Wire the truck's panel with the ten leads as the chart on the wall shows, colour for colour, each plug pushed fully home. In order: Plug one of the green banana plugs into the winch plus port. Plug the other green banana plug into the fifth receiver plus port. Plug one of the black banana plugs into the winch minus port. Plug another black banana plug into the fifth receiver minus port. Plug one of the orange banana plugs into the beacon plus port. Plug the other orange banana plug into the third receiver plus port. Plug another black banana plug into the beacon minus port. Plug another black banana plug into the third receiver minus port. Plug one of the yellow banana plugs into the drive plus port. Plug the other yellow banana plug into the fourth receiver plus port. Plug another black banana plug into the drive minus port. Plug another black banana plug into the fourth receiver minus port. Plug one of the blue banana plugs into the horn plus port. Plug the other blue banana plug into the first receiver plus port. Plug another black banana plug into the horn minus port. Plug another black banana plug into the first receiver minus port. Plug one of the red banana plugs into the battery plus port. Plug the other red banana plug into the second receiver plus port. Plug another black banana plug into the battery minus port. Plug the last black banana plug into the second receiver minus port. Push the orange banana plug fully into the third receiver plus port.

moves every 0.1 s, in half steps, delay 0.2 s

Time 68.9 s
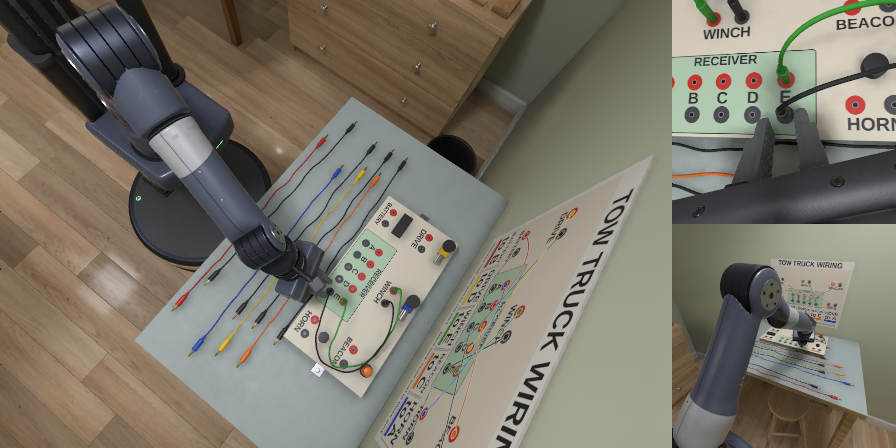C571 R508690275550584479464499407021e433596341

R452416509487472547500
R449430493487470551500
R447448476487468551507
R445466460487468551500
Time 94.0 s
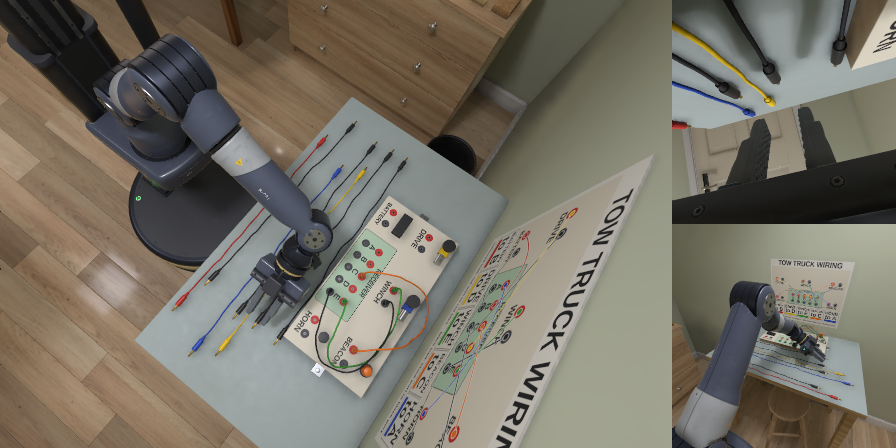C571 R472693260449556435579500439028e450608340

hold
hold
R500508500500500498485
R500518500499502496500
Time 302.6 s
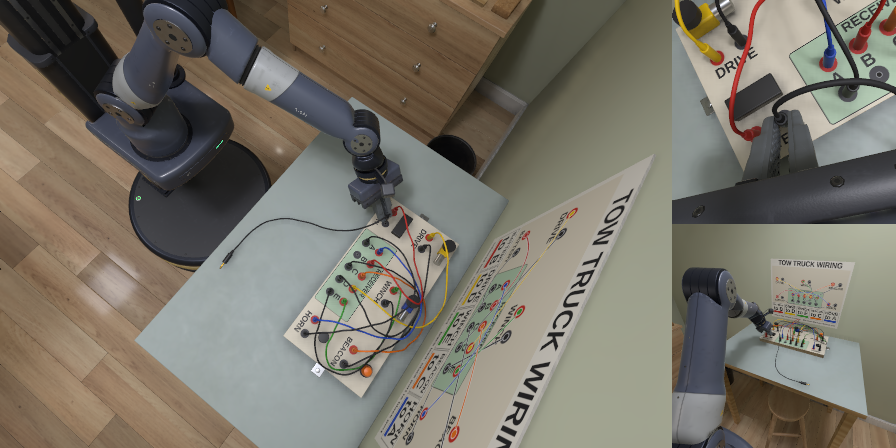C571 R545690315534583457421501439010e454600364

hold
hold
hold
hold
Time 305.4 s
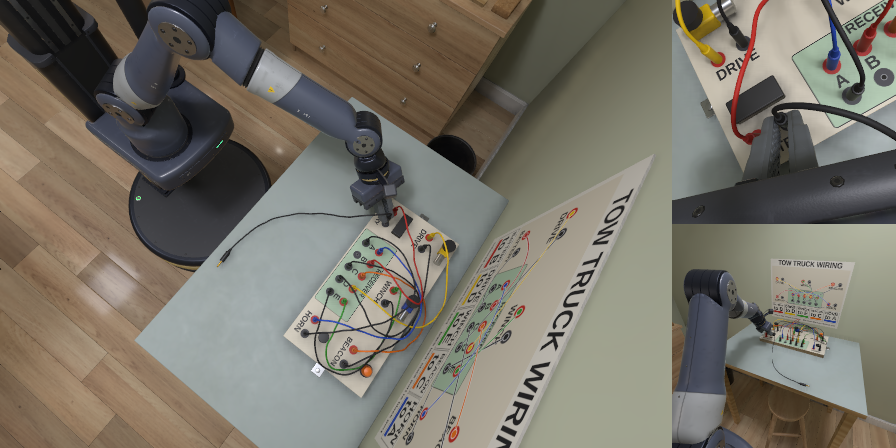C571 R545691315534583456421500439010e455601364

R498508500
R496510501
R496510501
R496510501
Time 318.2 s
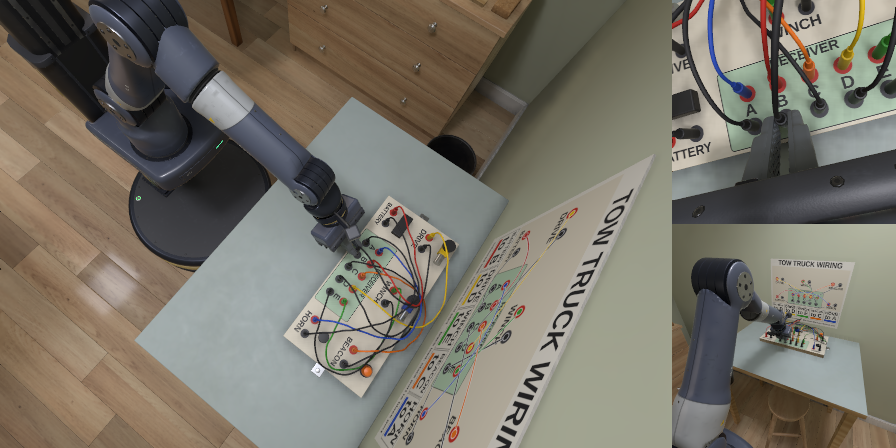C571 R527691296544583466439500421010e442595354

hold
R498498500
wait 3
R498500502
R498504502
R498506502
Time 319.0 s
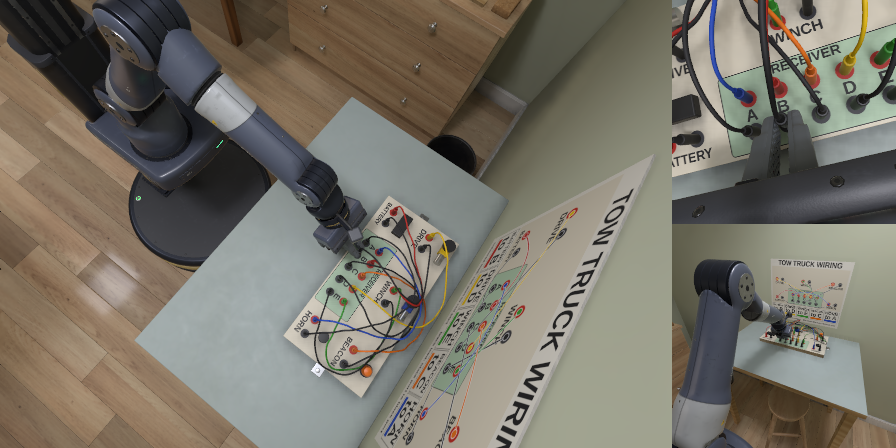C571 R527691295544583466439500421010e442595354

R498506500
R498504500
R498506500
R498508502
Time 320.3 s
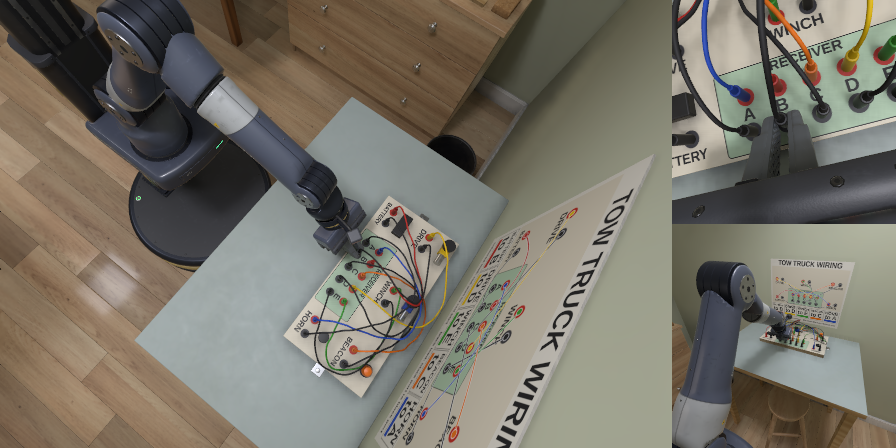C571 R528693295544583466439500421010e443596353

R496508501500500500500
R496514501502498502500
R496518501
R496518501501500504500
R496522501503502505500
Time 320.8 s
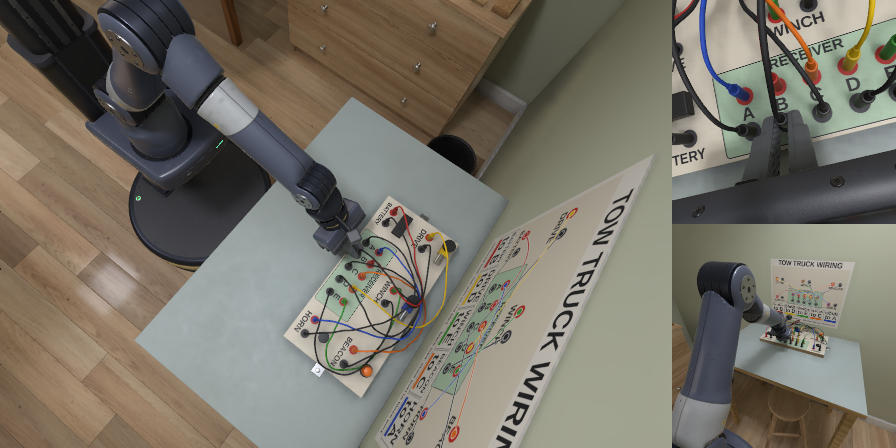C571 R527694295545583466440500420010e444596353

R496526501
R495526503503500505500
hold
hold
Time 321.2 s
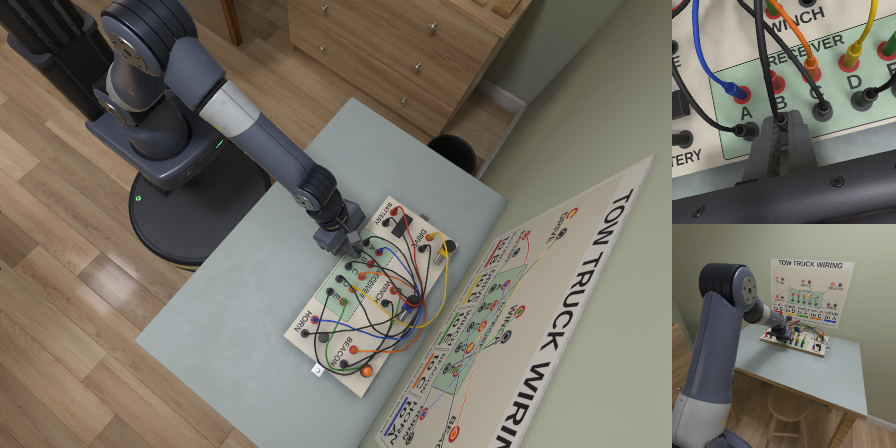C571 R527696295544583466439500421010e445597353

R496510501
R496502501502500502500
R496498501
R496494501
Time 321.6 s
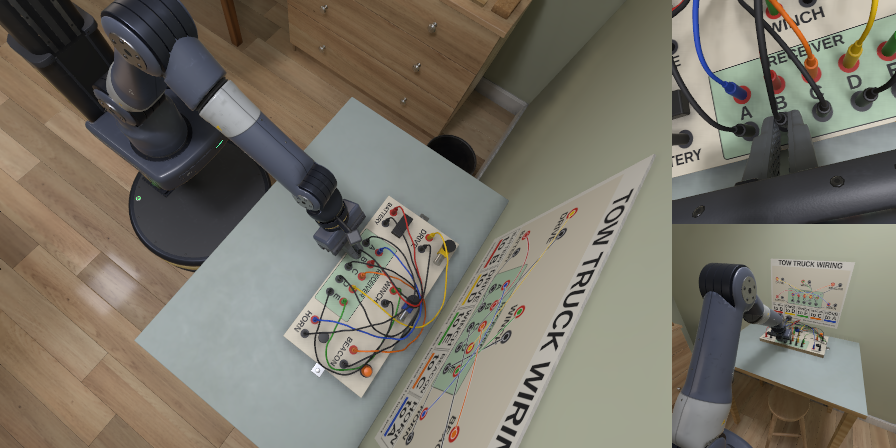C571 R527696295544583466439500421010e445597353

hold
hold
hold
R498496502498500500511
hold
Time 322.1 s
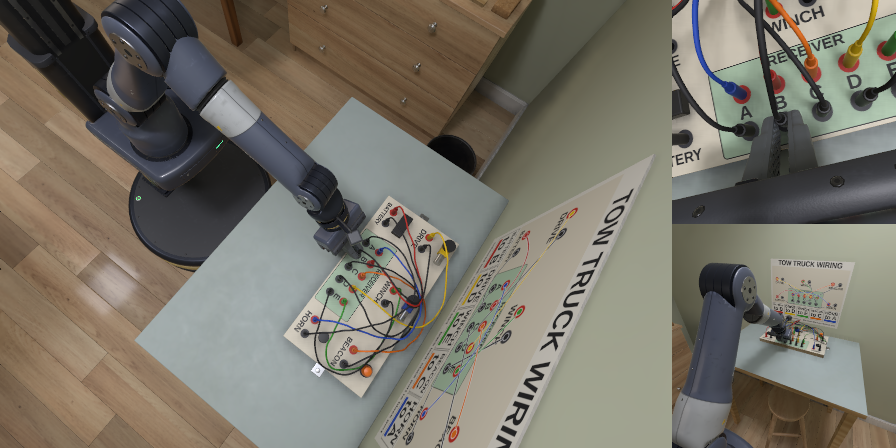C571 R527696295543584466439500421010e444597353

hold
hold
R496498501
R489484506
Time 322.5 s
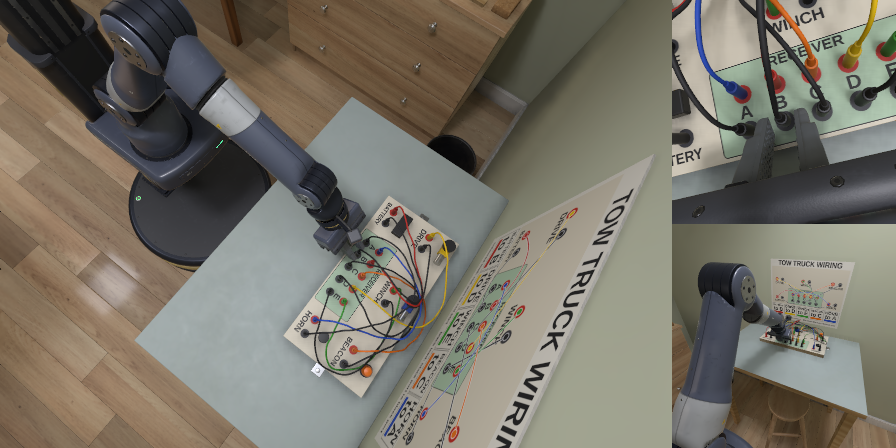C571 R527695296543583465439499421021e444597353

R480466513
R464446527
R448436541
R432430553
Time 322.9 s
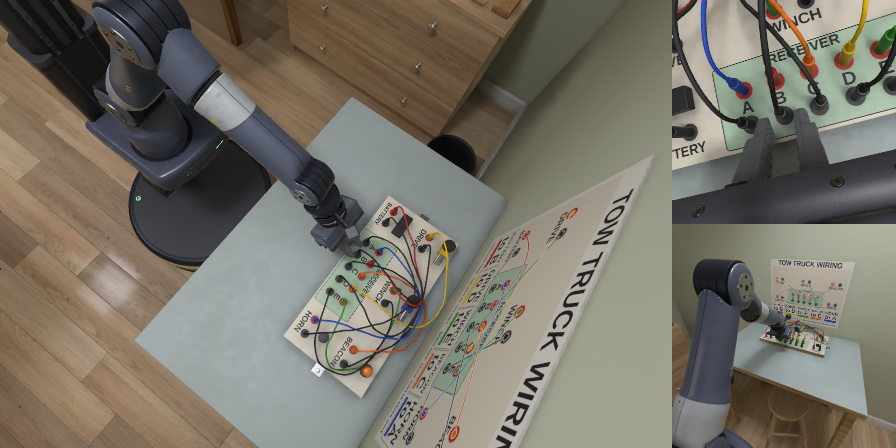C571 R525692297544583465439499421021e441594355

R421432559
R418434563
R423438560502500500509
R434446551
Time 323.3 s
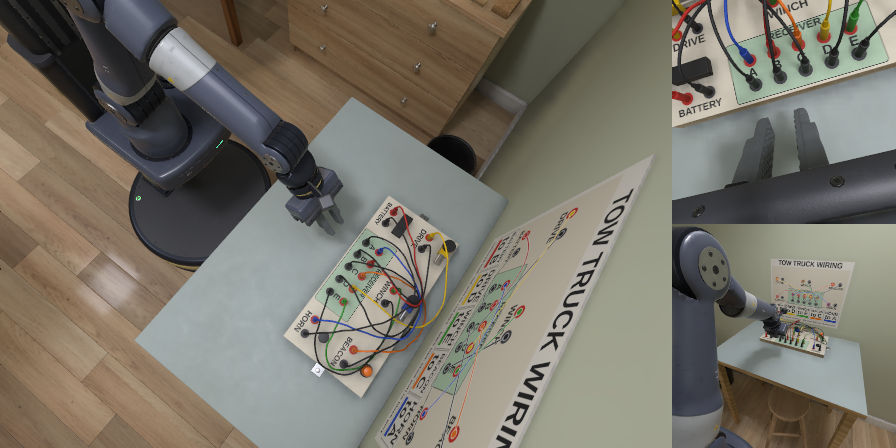C571 R512677308544583465439499421021e425584366

R446456541
R460470528
R473478520
R486490510
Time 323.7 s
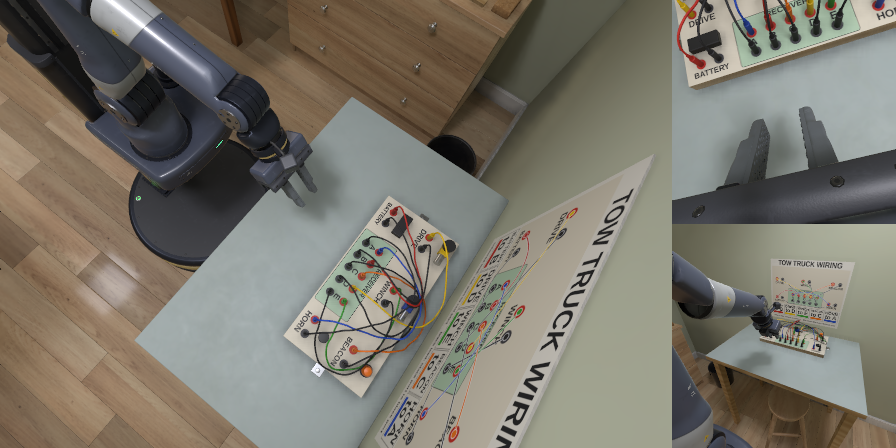C571 R497666319544583466439500421030e406579377

hold
hold
hold
hold
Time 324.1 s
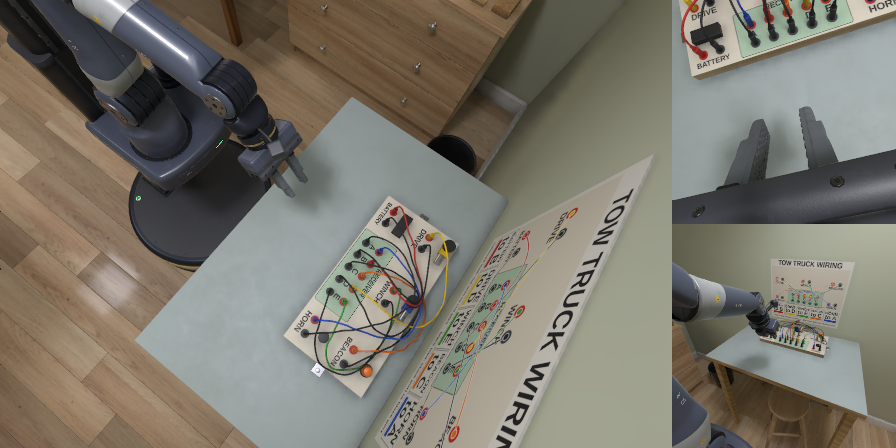C571 R494663322544583466439500421030e401579380

R510506485500500500491
R523516469500498502500
R537530451502498502500
R548540436504500503500
R556548423503500505500
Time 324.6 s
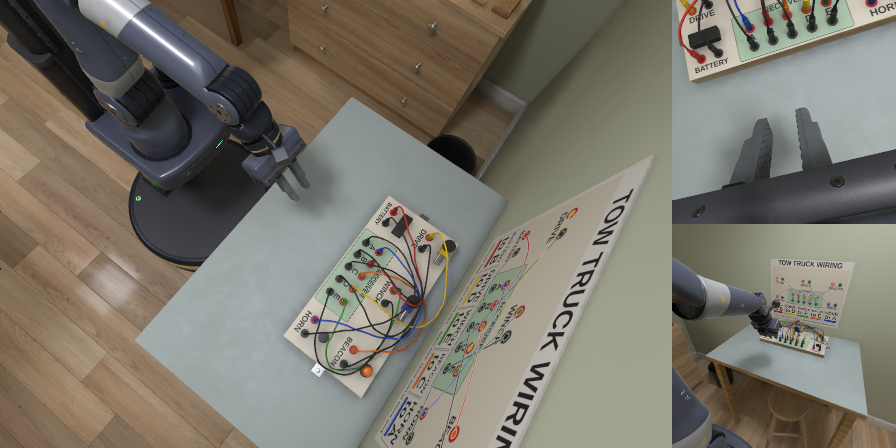C571 R496665319543584466440499420021e405579378

R560550418503500505500
R564554418
R561554426502500502500
R553550443
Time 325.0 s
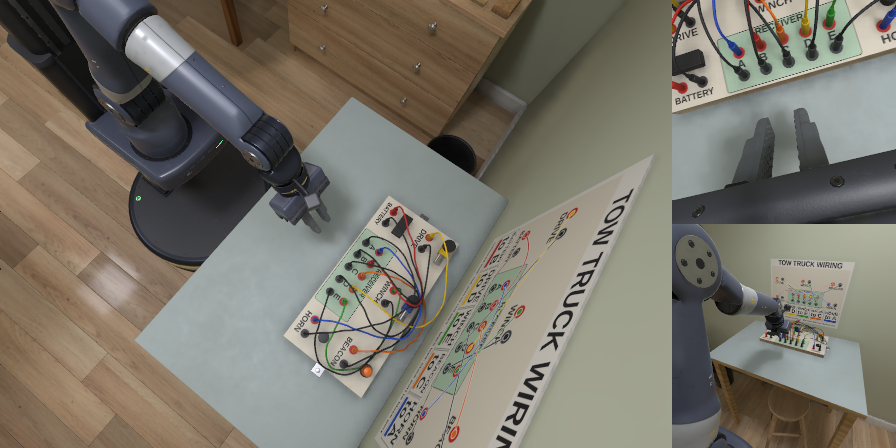C571 R508675303541586469440499420021e423584364

R544544458
R532532472
R521522483
R509510491
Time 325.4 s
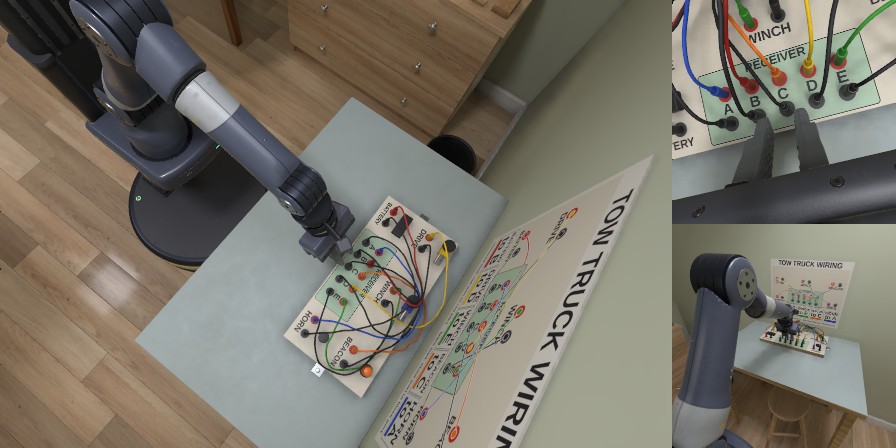C571 R520686290539587470440499420021e438594352

hold
hold
hold
hold
R507508495
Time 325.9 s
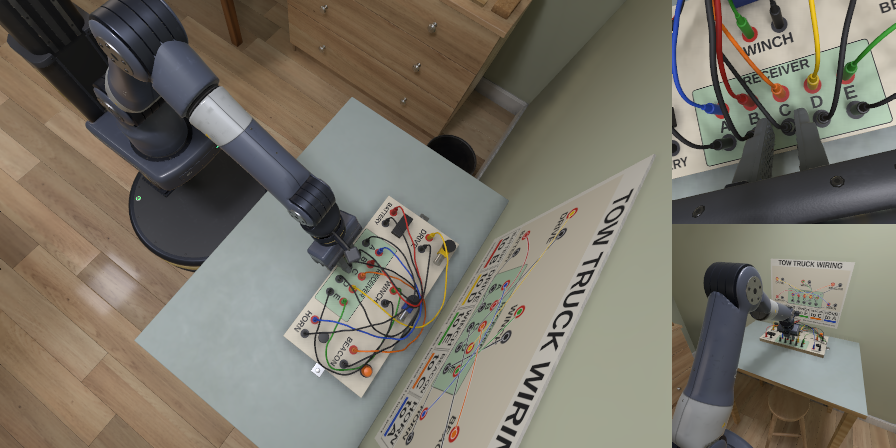C571 R523689287540587470440499420021e441596350

R518518488500502498500
R520522485
R518518484
R516514486
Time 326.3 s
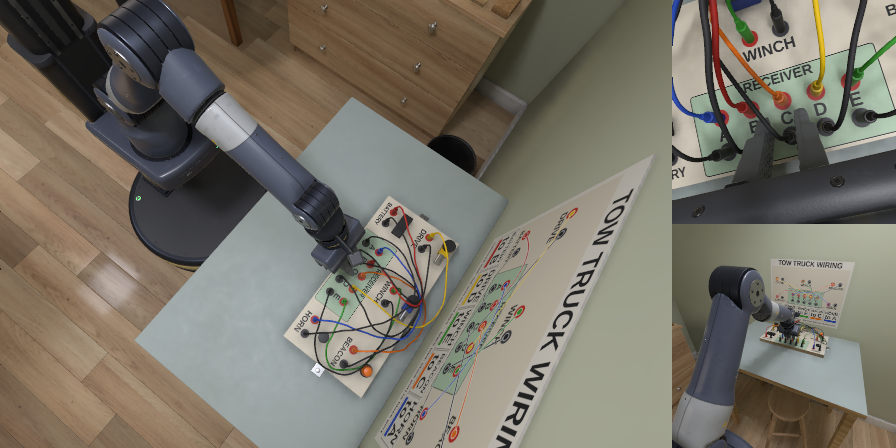C571 R526692286540587469439500421021e443598348

R512512490
R507506495
hold
hold
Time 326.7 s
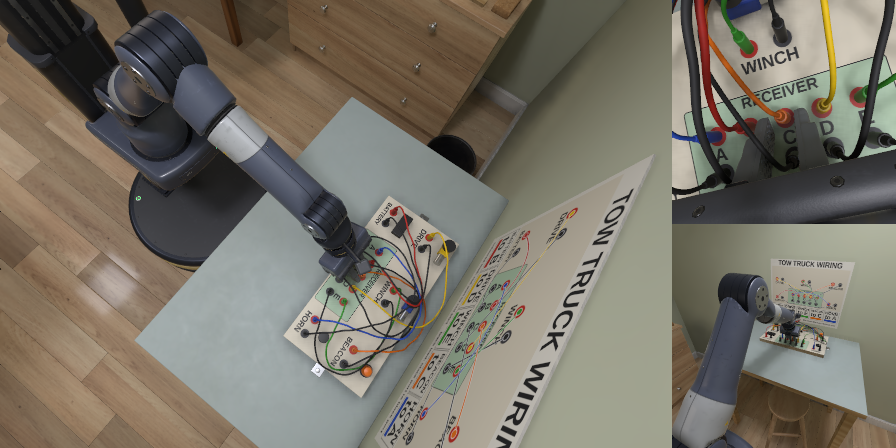C571 R529695283540587469439500421021e447602346

R498498500500500500479
hold
hold
hold
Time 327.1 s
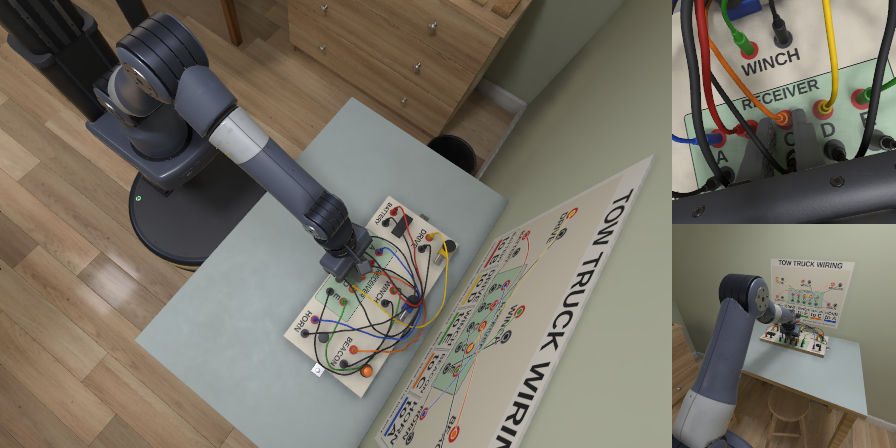C571 R530695283540586469439500421014e448603345

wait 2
R498506502502500500500
R498514502502500502500
R496518501503500505500
R496520501
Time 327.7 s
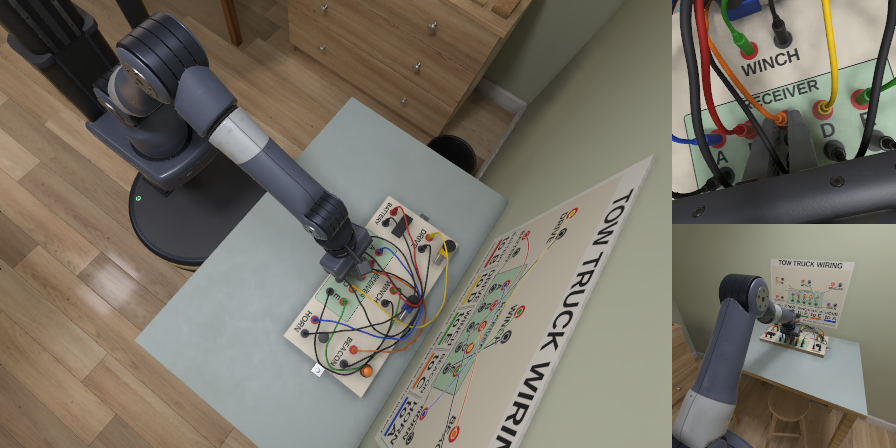C571 R529695283540586470439500421010e448603345

R496522501
hold
R498516502
R498512502502500502500
R498506502
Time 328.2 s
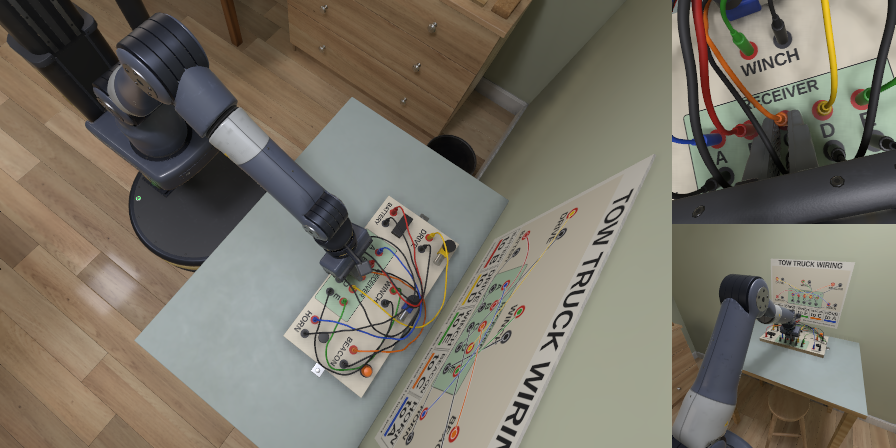C571 R529696283540587470439500421010e448603345

R498502502
hold
R498502502500500500500
hold
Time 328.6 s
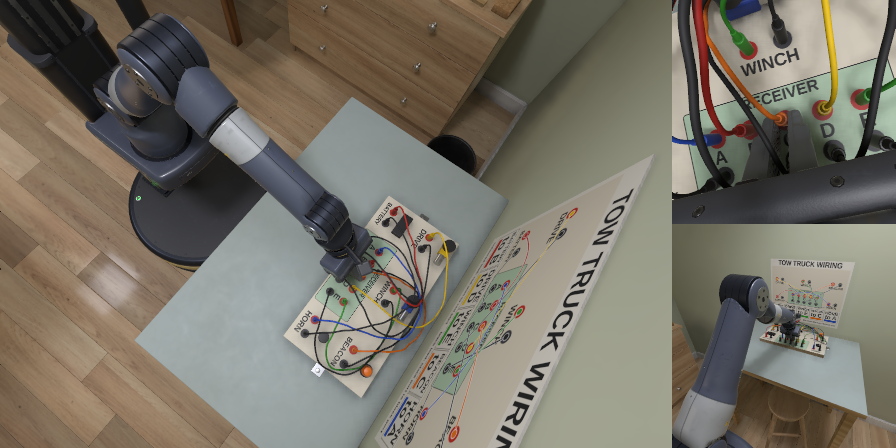C571 R529696283539587470439500421010e448603345

hold
R498500502
R498498502500500498511
hold
hold
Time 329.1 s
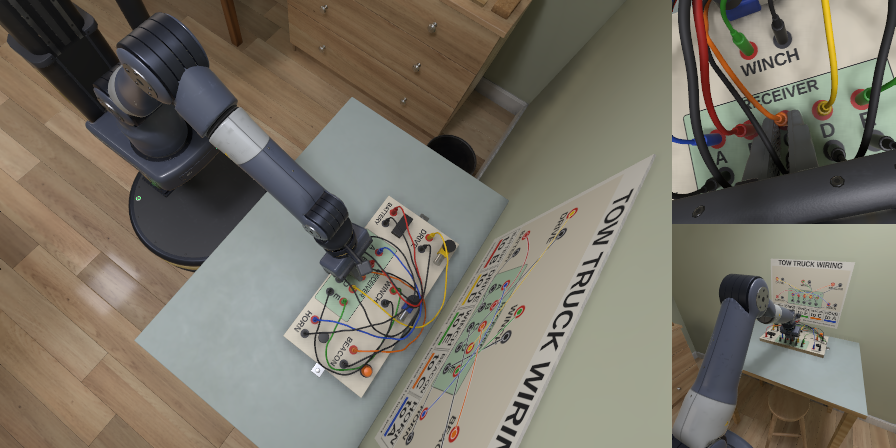C571 R529696283540587469439500421010e448603345

hold
R498494500
R491480505
R482464514
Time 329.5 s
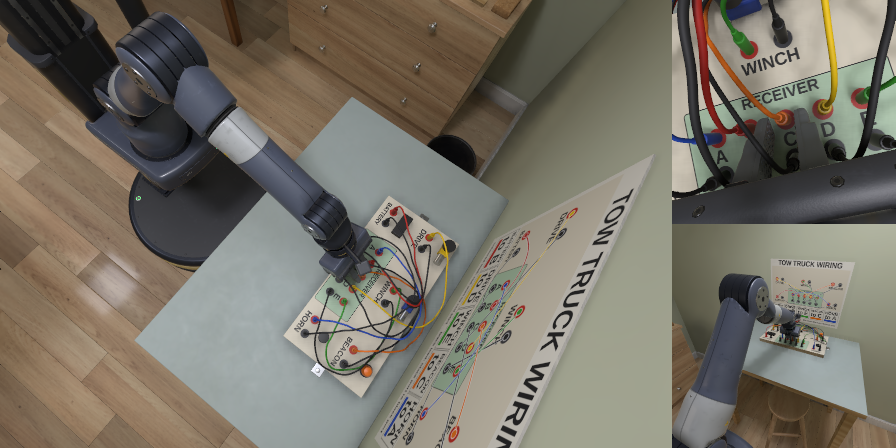C571 R529695283540586470439500421021e447603345

R464446527
R446436541
R432430551
R421432559
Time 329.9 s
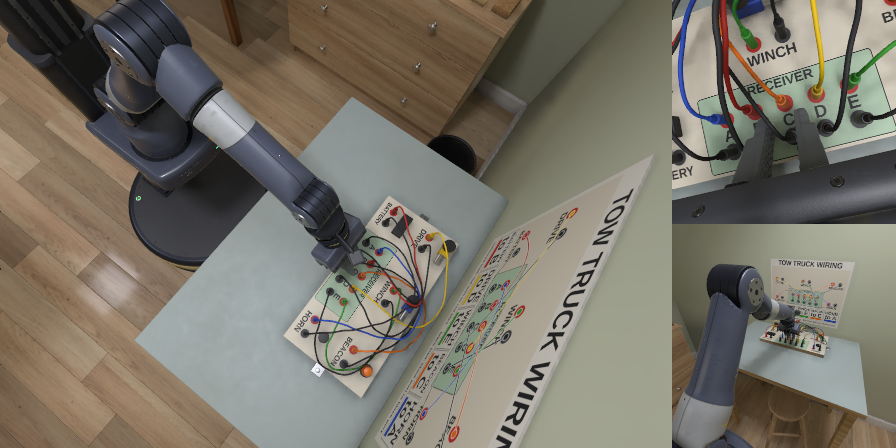C571 R524687287541586469439501421021e442597349

R418436561
R421438559500500502509
R430446552
R446456541
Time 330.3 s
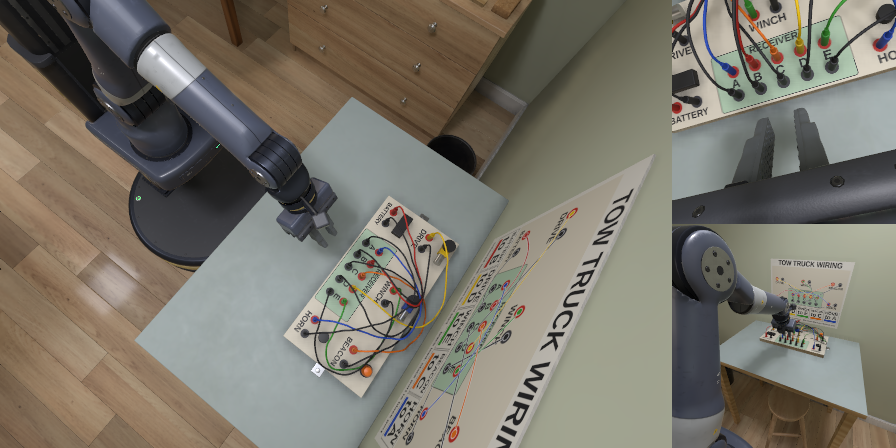C571 R507672300541586469439500421023e426585362

R459468530502500500500
R473478520
R484490510
hold
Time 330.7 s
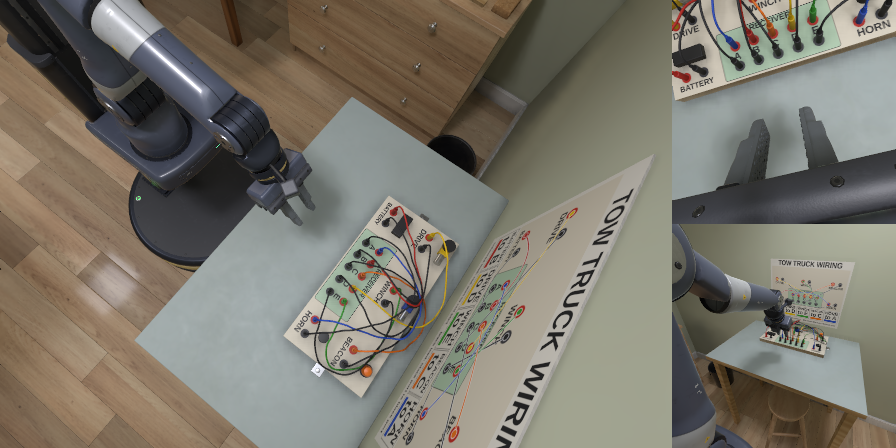C571 R497664308541586469439500421030e412580372

hold
hold
hold
hold
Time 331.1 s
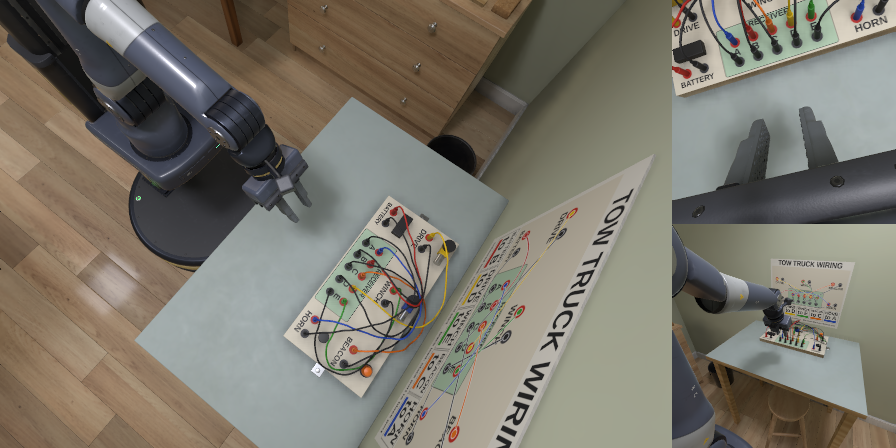C571 R496663309540586470439500421030e410580374

hold
hold
hold
hold
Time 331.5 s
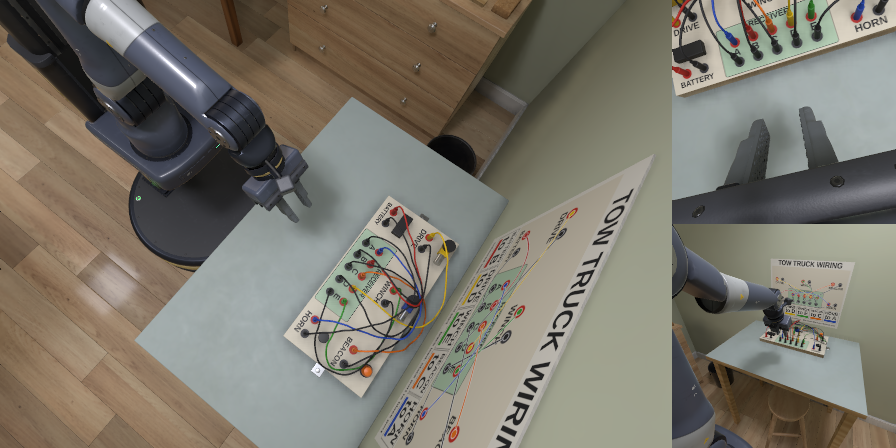C571 R496663309540586470439500421030e410580374

hold
hold
hold
hold
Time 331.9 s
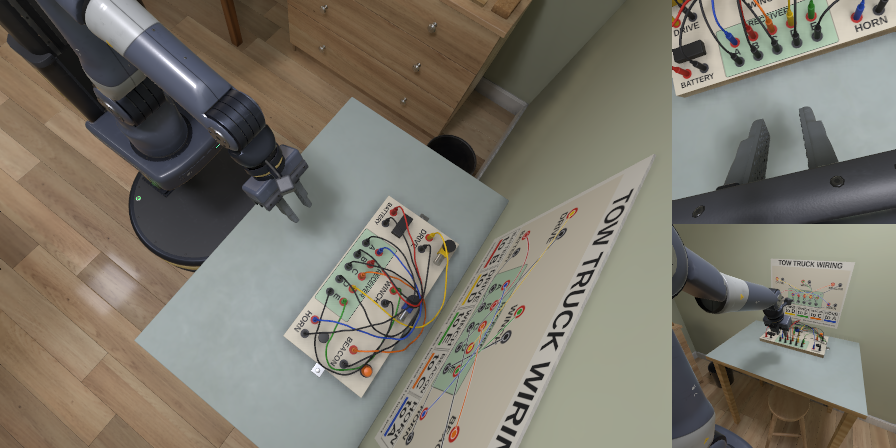C571 R496663309540586470439500421030e410580374

done
